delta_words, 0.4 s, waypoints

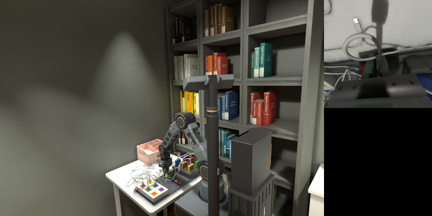R -16 732 1294, -1 100 1, 75 0 66, 11. Base. Camera 762, -1 18 98, 100 6 0

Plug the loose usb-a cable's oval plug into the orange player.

R right 4 near 5 tipnear 1 close 2 B500500500
